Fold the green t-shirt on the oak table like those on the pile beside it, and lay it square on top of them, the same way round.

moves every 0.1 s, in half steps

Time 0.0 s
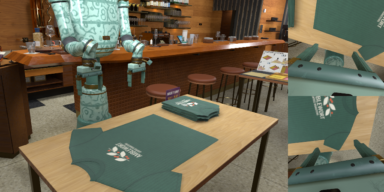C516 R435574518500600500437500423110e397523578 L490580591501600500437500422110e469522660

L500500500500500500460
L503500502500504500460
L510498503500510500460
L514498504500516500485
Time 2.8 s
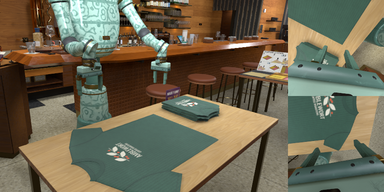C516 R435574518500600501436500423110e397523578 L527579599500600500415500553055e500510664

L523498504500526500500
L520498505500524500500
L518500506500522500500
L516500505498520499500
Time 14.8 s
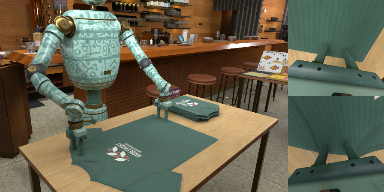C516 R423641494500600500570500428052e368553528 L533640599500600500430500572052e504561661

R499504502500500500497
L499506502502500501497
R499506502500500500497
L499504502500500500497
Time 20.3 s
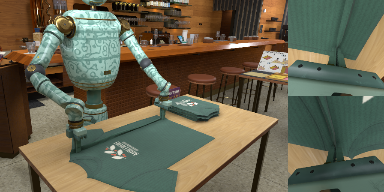C516 R424640494500600499570499428004e367553527 L533638599500600499430501572003e504561662

R502474497499500497500 L504476498498500499500
R503470495498500496500 L505472496498500496500
R506468494 L506468494
R506466494497502498500 L506466494497500498500
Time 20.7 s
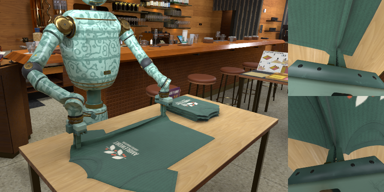C516 R425633493502600497570497428004e365550526 L534632598502600498430503572003e505561664

R507462492498502496500 L507464492497500498500
R506460494498500496500 L509462493498500496500
R507458492 L509458493498500496500
R510458492498500496500 L510456492497500498500
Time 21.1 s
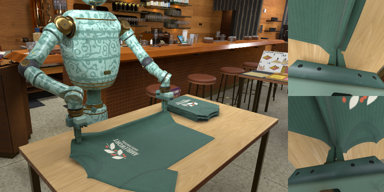C516 R426625492504600496569494428004e362547524 L536624596505600495431507572003e507560666

R509454489496500495500 L510456492497500498500
R508454491496500495500 L511454490496500495500
R508452491495500497500 L511452490496500495500
R511452490495500497500 L512452488496500495500
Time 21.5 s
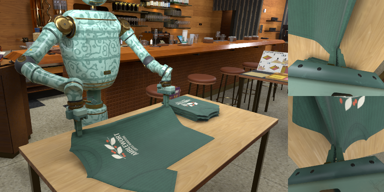C516 R428615489507599492569489428004e360543521 L538614594508599492431511572003e510558667

R512452488496500495500 L512452488496500495500
R512452488496500495500 L512454488496500495500
R510452487496500495500 L512452488496500495500
R512452488496500495500 L513452489496500495500
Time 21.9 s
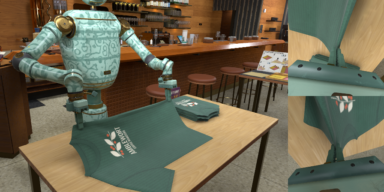C516 R431605487511599489569484429004e358538519 L541604591511599489431516571003e512555666

R512454488496500495500 L513456489495500497500
R512456488496500495500 L512458488495500497500
R512458488496500495500 L512458488496500495500
R510460487496500495500 L511460490496500495500
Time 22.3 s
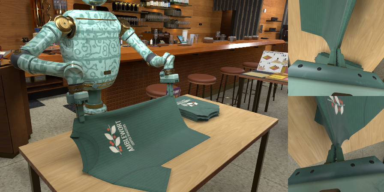C516 R433595484514598486568480430004e358535517 L543595589514598486432520571003e515553665

R509462489495500497500 L511462490496500495500
R511464490495500497500 L511466490496500495500
R510468492 L511468490
R508472491498500496500 L510470492497500498500
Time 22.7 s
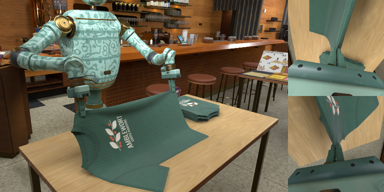C516 R435588482516597483568477430004e358533516 L546588587516597483433523570003e517550664

R505474491498500496500 L507474492497500498500
R506478494498500496500 L506478494
R505482496 L505482496498500496500
R502488497498500499500 L504490498
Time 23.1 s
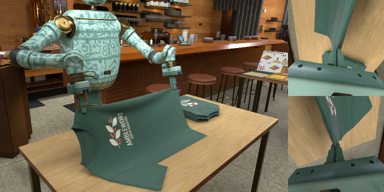C516 R437584480518597482567475431004e359531515 L547583585518597481433526570003e518548663

hold
R500498500 L499498502
hold
hold
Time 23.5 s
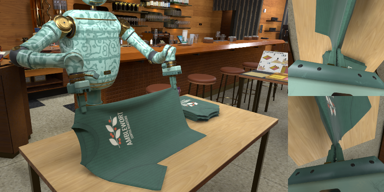C516 R437584480518597482567474431004e359531515 L547583585518597481433526570003e518548663

hold
hold
hold
hold
hold
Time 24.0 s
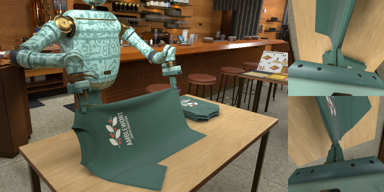C516 R437584480518597482567474431004e359531515 L547583585518597481433526570003e518548663

hold
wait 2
R494498506498502499500 L495498504
R491498511 L491498511498500499500
R487498513497500498500 L487500513
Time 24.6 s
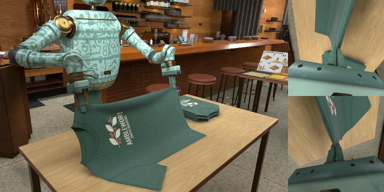C516 R436584481518596481567473430004e357530515 L546583587519596481433527570003e518549664

R486500515 L486500515497500498500
R485500514498500496500 L486498515
R485500514498500496500 L485500517498500496500
R484500516498500496500 L484500519498498496500
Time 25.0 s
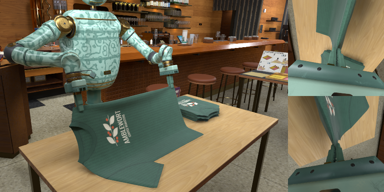C516 R432584485521596479566470431004e352528516 L543583590520596479434529569003e518550669

R483502518497500498500e475490506 L482502519497498498500
R482502519495500497500e474488508 L483500520497500498500
R481502521 L483502520498500496500
R481502521498500496500 L482502522496500495500e489512526
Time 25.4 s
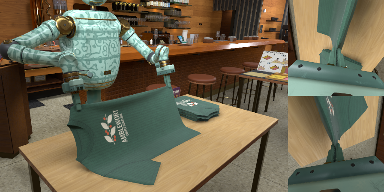C516 R429585489522595476565467432004e347525517 L539584594523595477434532568003e517552674

R481504521496500495500 L481504521e488514528
R480504523496500495500 L481504521496500495500
R478504522496500495500 L480504523496498495500
R478506522495500497500 L477506523495500497500
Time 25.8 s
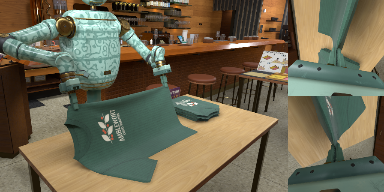C516 R424586493526593473564463433004e341518518 L535585598525593474435537567003e514554681

R478508522495500497500 L479506525496500495500
R477510523496500495500 L479510525496500495500
R477514523494500494500 L477514523496500495500
R477520523494500494500 L479518525496500495500
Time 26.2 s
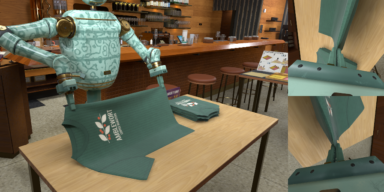C516 R420588497528591470563459434004e338509519 L530587603528592471436540566003e511556688

R477522523496500495500 L479522525494500494500
R477524523496500495500 L479526525494500494500
R477526523493500496500 L477526523494500494500
R478528522494500494500 L477528523494500494500
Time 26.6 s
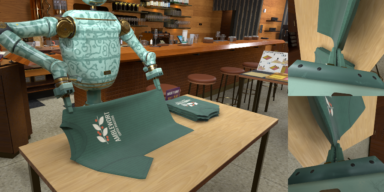C516 R415594503532589466561454436004e337505519 L525593608532589467438546564003e507557697

R478528522494500494500 L478528522494500494500
R480528523494498494500 L480528523494500494500
R480526523494500494500 L480528523494500494500
R481528521494500494500 L480528523494500494500
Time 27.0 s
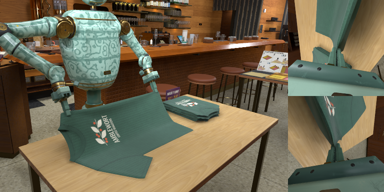C516 R410600508536586463559448438004e337506519 L521599613535586463440551562003e503558704

R481530521494500494500 L481528521494498494500
R480530518493500496500 L481530521494498494500
R480530518493500496500 L482532519494500494500
R483532518494500494500 L482532519494500494500
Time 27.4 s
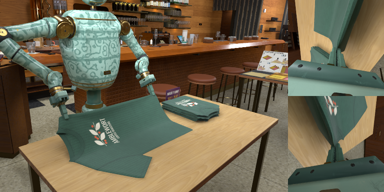C516 R407606511538583460558444440004e335510521 L517605617538583460442556559003e498557711

R484532519494500494500 L483532518494500494500
R484530516492500493500 L484530519494500494500
R484530516492500493500 L485530517495500492500
R486532515494500494500 L486532515495500492500
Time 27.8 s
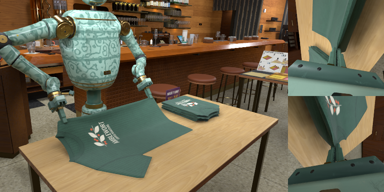C516 R403614515543579455554438443004e333517524 L513613620542579456445561557003e494557715

R487532513494500494500 L487532513494500494500
R488530512494500494500 L487530513494500494500
R488530512494500494500 L487530513494500494500
R488530512494500494500 L488530512494500494500
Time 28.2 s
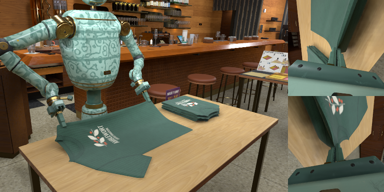C516 R401620517546575453552434446004e331524529 L511619623545576453447565555003e490558718

R488530512494500494500 L488528512494500494500
R489528510495500497500 L489526510494500494500
R489526510495500497500 L491526511494500494500
R489524510494500494500 L491524511494500494500
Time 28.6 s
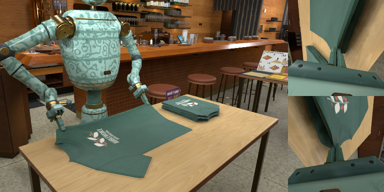C516 R399627520548571449550430449004e329530534 L509625625548572450450570552003e486559719

R491522511494500494500 L491524511496500495500
R492520509496500495500 L492522509496498495500
R493520508496500495500 L490520508495498497500
R491518507495500497500 L492518509495500497500
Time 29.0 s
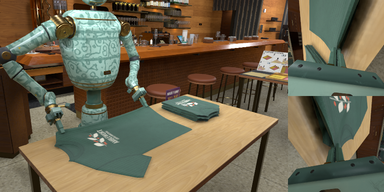C516 R397631522551568447547426451004e328535539 L507630627551568448452573549003e482560720

R492518509495500497500 L492518509496500495500
R493516508498500496500 L493516508496500495500
R493514508498500496500 L493514508
R494512506497500498500 L493512508497500498500
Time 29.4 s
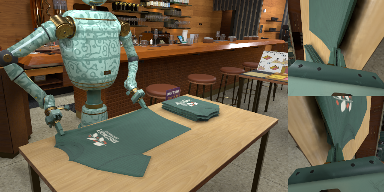C516 R395635523553565445545424453004e328538542 L505633629552566446454575547003e479561721

R494512506497500498500 L494510506
L496506502499500497500
hold
L500500500
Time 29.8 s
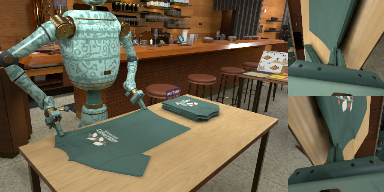C516 R395636524553564445545423454004e328540544 L505635629553565445455576547003e477561720

hold
hold
R505494496 L505492496
R507486492 L510486492
R510480487 L513482489
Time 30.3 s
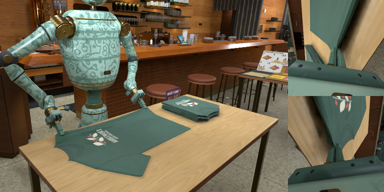C516 R396635523553564445545423454004e328539543 L506633628553565445455576547003e478561720

R511478486 L514480488498500499500
R515474483 L516476484
R517472482 L520474482
R519470479 L522472478
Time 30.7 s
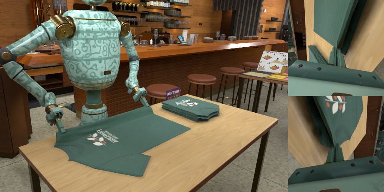C516 R399629519553564445545424454004e328536540 L510628624553564445455577546003e481561720

R520470477 L522470478
R521470475 L523470477
R521470475 L523472477
R522472478 L522474478
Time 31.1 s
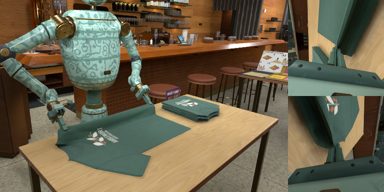C516 R404623514553564445545424454004e329532535 L514622620553564445455577546003e485561717

R520476477 L521474480
R519478479 L521478480498500499500
R517480482 L517480482
R514484485 L515484486
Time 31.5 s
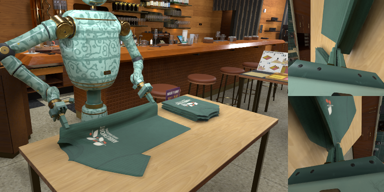C516 R408618510553564445545423454004e330530532 L518617616553564445455577546003e488561715

R512488488 L512488488
R507492492 L507492492
hold
hold
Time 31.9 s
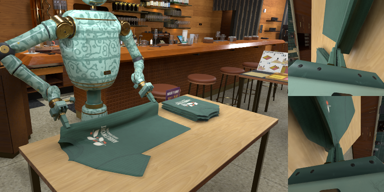C516 R409617509553564445545423454004e331529531 L520616614553564445455577546003e489561714

R499500502
hold
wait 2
R499504502 L499506502
R496510502 L497510505
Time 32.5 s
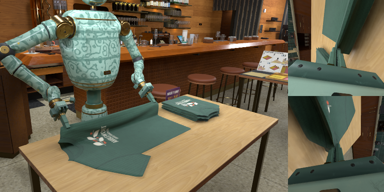C516 R409618509553564445545423454004e331529532 L519617614553564445455577546003e489561714

R494514506 L494514506
R493516508501500498500 L493516508502500501500
R492518509 L492518509
R489518510 L491518511
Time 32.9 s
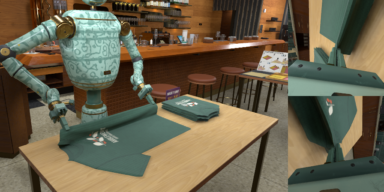C516 R407622511554564445544423454004e330532534 L518621616553565445455576546003e487561714

R487516513 L488516512
R486516515 L486516515
R483516518 L483516518
R481514521 L481514521
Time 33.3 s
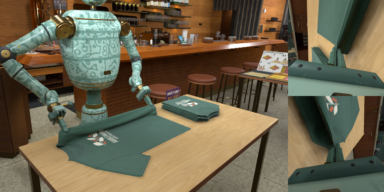C516 R404625514553564445544423453004e329534536 L515624619553565445455576546003e485561716

R478514522 L479514525
R477514523 L479512525
R480514523 L477514523
R480516523 L478516522
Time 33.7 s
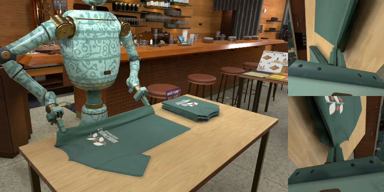C516 R399628519553564445544423454004e328535539 L510627624553565445455576546003e481561719

R481516521 L481516521
R480518518 L482516519
R482518519 L482518519
R483516518 L483518518
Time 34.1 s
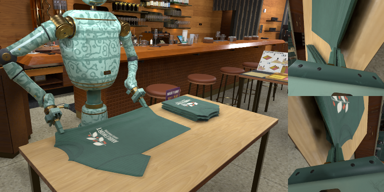C516 R396632523553564445544423454004e326537543 L506631628553565445455576546003e478560721

R484514516 L484516516
R486514515 L486514515
R487514513 L487512513e498498503
R488512512 L488512512
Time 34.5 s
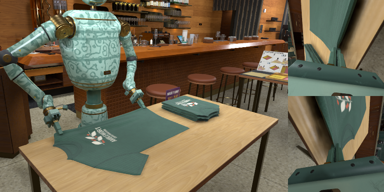C516 R393635526553564445544423454004e326539545 L503634631553565445455576546003e476560722

R489510510 L491510511
R493508508 L492510509
hold
R499502502
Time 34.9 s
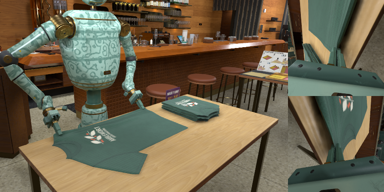C516 R391637527553564445544423454004e325540547 L502636633553565445455576546003e475560723

hold
hold
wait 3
R501498498500500500518 L500500500500500500519
hold
